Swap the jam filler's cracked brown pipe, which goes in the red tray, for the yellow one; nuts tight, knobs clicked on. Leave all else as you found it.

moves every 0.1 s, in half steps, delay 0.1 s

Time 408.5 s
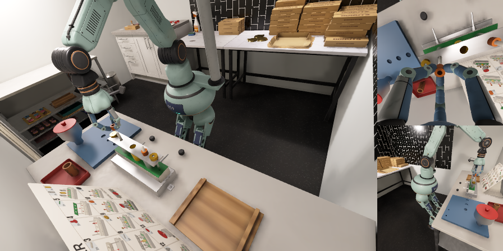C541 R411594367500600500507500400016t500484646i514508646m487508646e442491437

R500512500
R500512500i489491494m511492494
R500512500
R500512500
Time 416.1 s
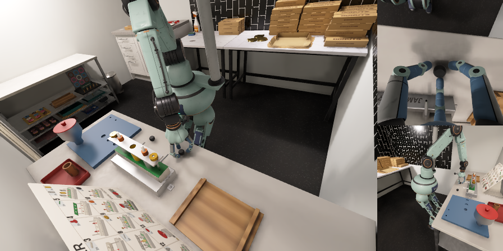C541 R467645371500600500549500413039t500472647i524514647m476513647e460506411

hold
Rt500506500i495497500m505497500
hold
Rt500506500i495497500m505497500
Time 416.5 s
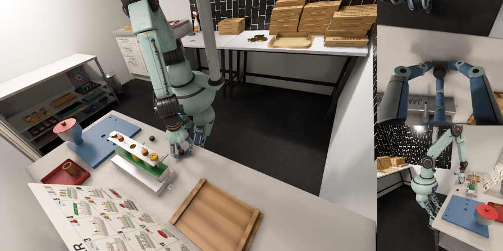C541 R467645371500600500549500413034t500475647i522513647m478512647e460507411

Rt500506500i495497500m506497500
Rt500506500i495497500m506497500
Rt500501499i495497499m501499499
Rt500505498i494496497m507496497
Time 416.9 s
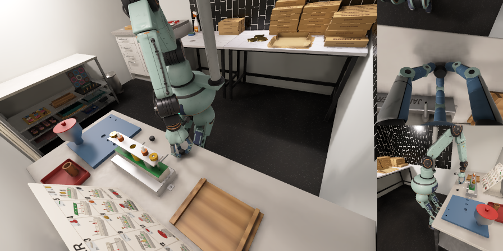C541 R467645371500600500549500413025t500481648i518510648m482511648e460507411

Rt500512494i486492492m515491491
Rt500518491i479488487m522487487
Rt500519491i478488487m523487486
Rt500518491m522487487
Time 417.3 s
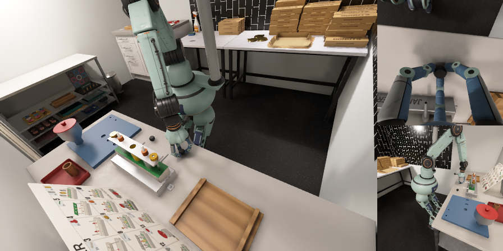C541 R467645371500600500549500413022t500482646i517509647m484509646e460507411

hold
Ri478488486
hold
hold
R500484500
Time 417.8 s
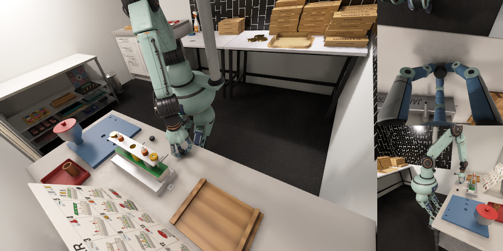C541 R467645371500600500549500413021t500482646i516510646m483509646e460507411

R500464500
R500440500
R498420499
R498404499
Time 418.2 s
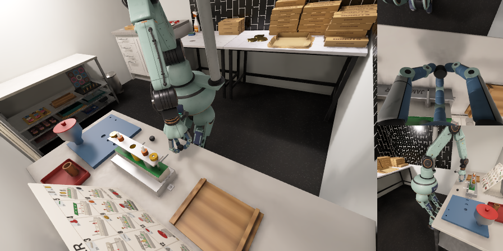C541 R467636371500600500549500413021t500482646i516510646m483509646e460502416

R499398497
R492396491t500517492i479487487m522489487
R481396480
R468404468500504500500
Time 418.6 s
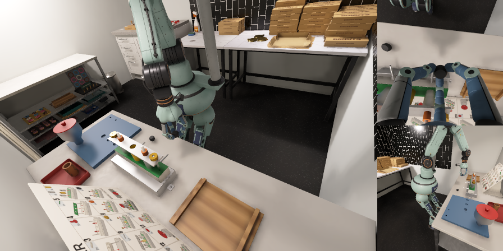C541 R466613370500600500549500413021t500482646i516510646m483509646e459492430

R454416455500506500500
R444434445502506501500
R436442435502506501500
R434450434500506500500
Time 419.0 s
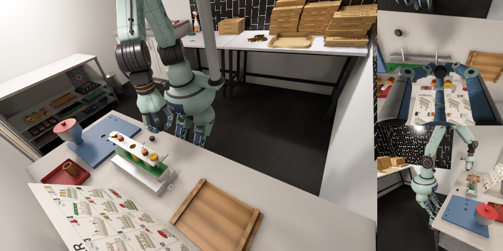C541 R455595359500600500546500411021t500482646i517509646m484509646e456489435

R438458439500506500500
R448474449499506502500
R464494463499504502500
R480512479
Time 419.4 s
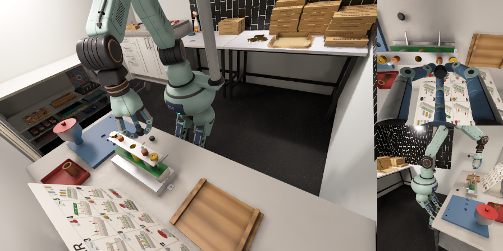C541 R443588347500600500542500409021t500482646i517509646m484509646e452494428

R493524492
R498518499
Rm522490488
hold
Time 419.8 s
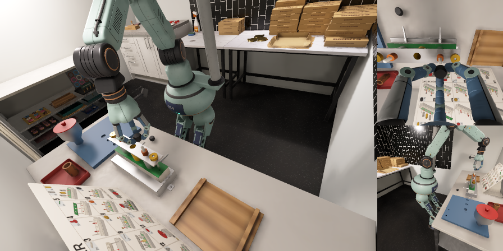C541 R441591345500600500542500409021t500482646i517509646m484509646e451496425

R500500500
hold
hold
R500502500
R500508500
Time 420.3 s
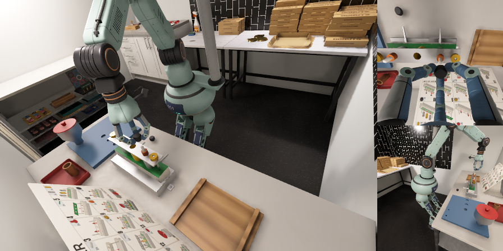C541 R441591345500600500542500409021t500482646i517509647m484510646e451496425

R498510499
R498512499
R500512500i477488486
R500510500
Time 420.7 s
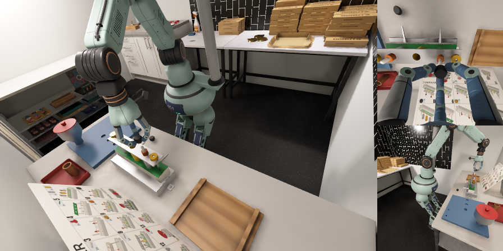C541 R441594345500600500542500409021t500482646i517509647m484510646e451497424

R500510500
R500512500
R500512500
R500512500
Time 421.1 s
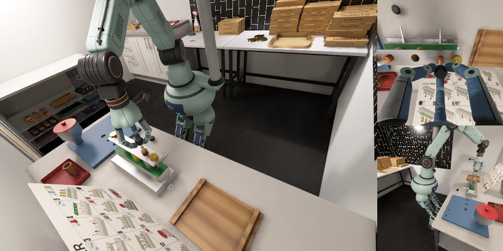C541 R441596345500600500542500409021t500482646i517510647m484510646e451497423

R500512500
R500512500
R500510500
R500510500
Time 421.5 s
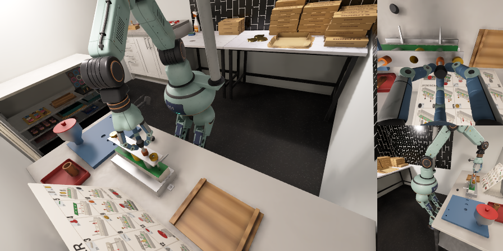C541 R441599345500600500542500409021t500482646i517510646m484510646e451498422

R500512500
R500512500
R500510500
R500508500
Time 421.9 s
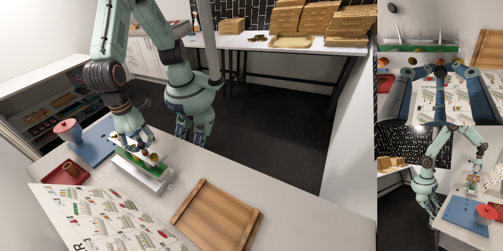C541 R441601345500600500542500409021t500482646i517510647m484510646e451499421

hold
R500504500
hold
R500500500
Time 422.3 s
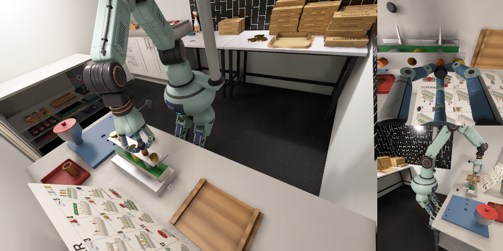C541 R441602345500600500542500409021t500483646i517510646m484510646e450499421

hold
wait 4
Rt500514493i480489488m519491490
Rt500506498i491495496m508496497
Rt500499500i501500500m499500500
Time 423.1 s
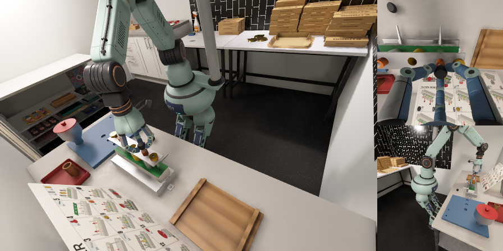C541 R441602345500600500542500409021t500483646i517510646m484510646e451499421

Rt500497500i502501500m498501500
Rt500495500i504502500m496502500
hold
Ri502501500
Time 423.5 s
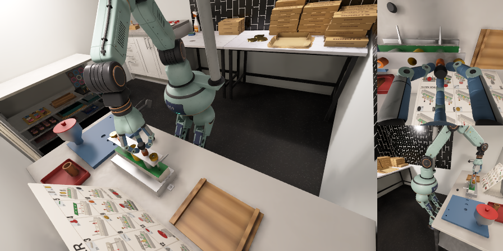C541 R441602345500600500542500409027t500479646i519511647m481511647e451499421

Rt500498500
hold
R500488500
R502472501
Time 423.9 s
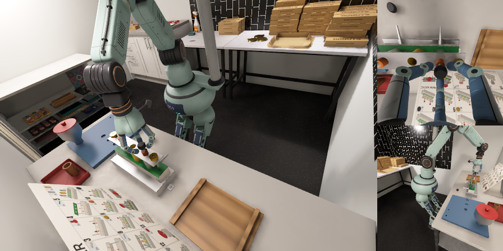C541 R441602345500600500542500409033t500476647i521512647m479512647e451499421

R503464499
R503464499
R500480500
R500494500
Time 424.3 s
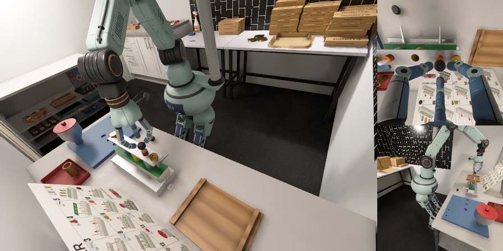C541 R441594345500600500542500409033t500476647i521512647m479512647e451497424

hold
Rt500505500i495497500m505497500
hold
Rt500505500i495497500m505497500
Rt500505500i495497500m505497500
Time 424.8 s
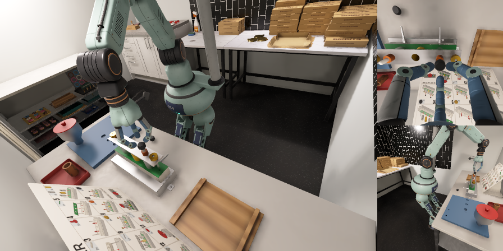C541 R441594345500600500542500409028t500478647i519511647m481511647e451497424

Rt500505500i495497500m505497500
Rt500505500i495497500m505497500
Rt500505500i495497499m505497499
Rt500505500
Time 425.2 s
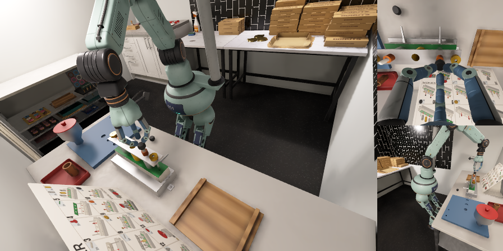C541 R441594345500600500542500409014t500485647i513507647m488507647e451497424

Rt500504498i494497497m506496497
Rt500502500i498499500m501499500
R500502500t500505498i494496497m506496497
R500512500t500510495i488493492m513493492
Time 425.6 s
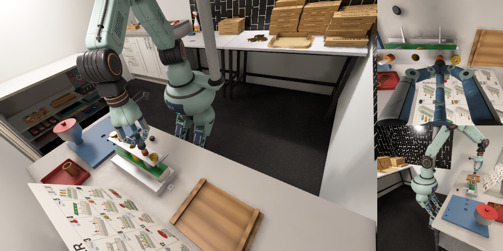C541 R441594345500600500542500409002t500490646i508505645m493504646e451497424

R500520500t500499501i501501501m499501501
R500522500
R499520502
R499524502
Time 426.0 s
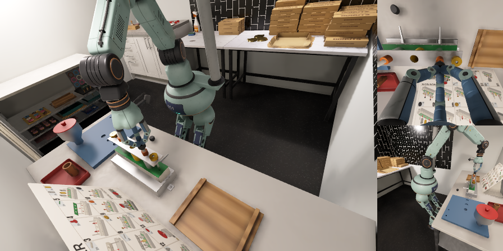C541 R441597345500600500542500409001t500492646i507504646m493504646e451498423

R500530500i502501501m498501501
R501532498t500497501
R500530500t500497502m497502502
Ri502501502
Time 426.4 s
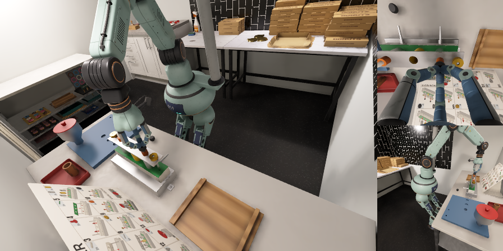C541 R441599345500600500542500409001t500492645i507505645m493504645e451498422

Rt500499501i499499500m501499500
R503528499t500505498i492495496m508495496
Rt500510495i486491491m514492491
R503524499t500509495i487492492m513492492
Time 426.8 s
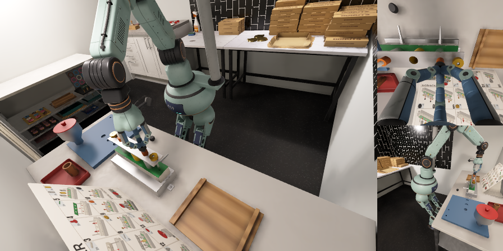C541 R441599345500600500542500409000t500492645i506504645m494504645e451498422

R502516497t500503498i494496496m506496496
R502504497t500496502i503501501m497501501
R501488498t500492502i507504502m493504502
R502468501t500489502i509506502m491506502
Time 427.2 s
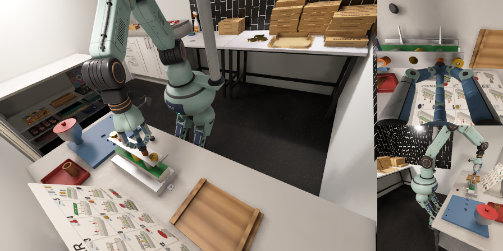C541 R441599345500600500542500409001t500491645i507504645m493504645e451499422

R499442506
R494444527500502500500t500496501
R484478560500506500500
R478514587500510500500t500491500i509505500m491505500
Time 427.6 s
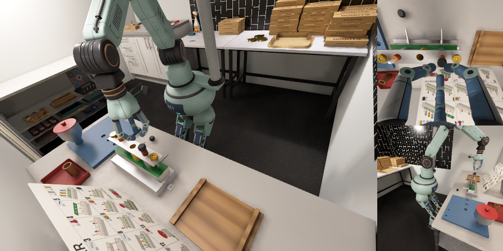C541 R440589349500600500541500409020t500482647i515509646m485509646e451495427

R476526597500510500500
R475530599500510500500
R477530595502508501500
R476532597503508499500
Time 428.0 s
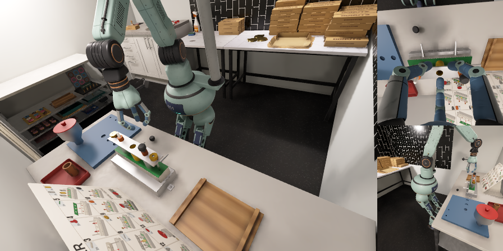C541 R435595370500600499534499406037t500473646i523514646m477513646e451487441

R476536594501510498500
R478544591500510500500
R482558580502508501500
R485574563502506501500
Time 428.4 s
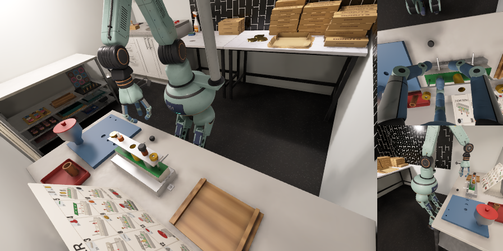C541 R430604390500600499527499404039t500473646i524514646m476514646e451484451

R488588544502504501500
R494594527
R497590512
R500582504
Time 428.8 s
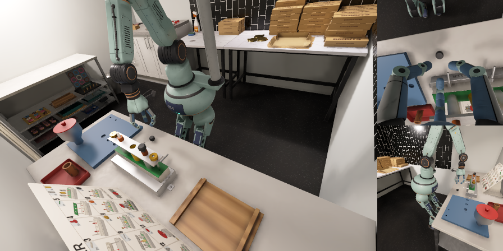C541 R428624399500600500525500403039t500473646i524514646m476514646e446487444

R502558501
R502536501
hold
hold
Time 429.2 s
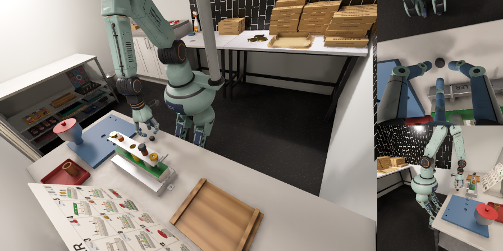C541 R428635399500600500525500403039t500473646i524514646m476514646e441494433

hold
hold
hold
R498514499
R498526496
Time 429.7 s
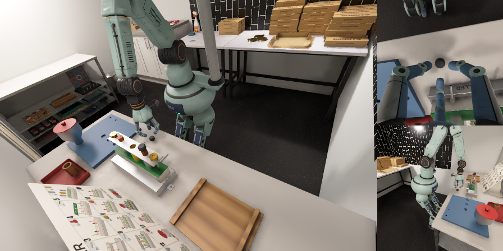C541 R428635399500600500525500403039t500473646i524514646m476514646e441494433

R499536497
R500540500
R500536500
R500524500
